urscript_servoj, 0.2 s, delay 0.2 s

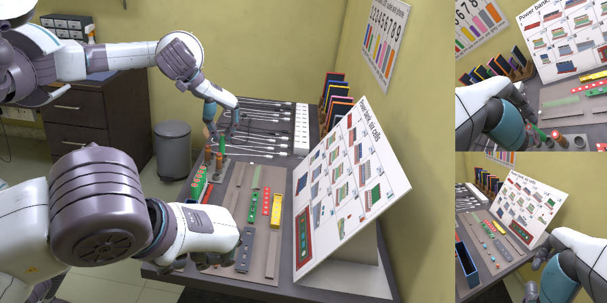R joints 115 67 -61 95 105 -73 1, 755 -355 169, -17 25 -95, 85 52 -1, 11, tips 24 36 133, 26 80 135, 9 54 92. L joints 122 50 -74 126 54 -106 91, 692 172 116, 4 2 -100, -91 -40 -4, 8, tips 21 -43 153, 30 -73 155, 6 -71 155. Torso joints 274. Base. Camera 855 -712 578, -14 86 -50, 98 18 4
servoj([2.0006, 1.1766, -1.0562, 1.6608, 1.8355, -1.2753, 0.0139]) # right
rq_move(232) # right
set_thumb([0.024, 0.036, 0.133]) # right
set_index([0.026, 0.080, 0.135]) # right
set_middle([0.009, 0.054, 0.092]) # right
servoj([2.1230, 0.8647, -1.2975, 2.2056, 0.9475, -1.8433, 1.5833]) # left
rq_move(237) # left
set_thumb([0.021, -0.043, 0.153]) # left
set_index([0.030, -0.073, 0.155]) # left
set_middle([0.006, -0.071, 0.155]) # left
set_torso([0.274])
set_base([0.000, 0.000, 0.0000])

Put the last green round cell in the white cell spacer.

servoj([2.0013, 1.1754, -1.0562, 1.6595, 1.8352, -1.2760, 0.0140]) # right
set_thumb([0.024, 0.035, 0.133]) # right
servoj([2.2424, 0.8013, -1.3118, 2.1839, 1.0581, -1.8123, 1.5133]) # left
rq_move(255) # left
set_thumb([0.022, -0.052, 0.150]) # left
set_index([0.030, -0.066, 0.152]) # left
set_middle([0.006, -0.069, 0.154]) # left
set_base([0.000, 0.000, -0.0002])
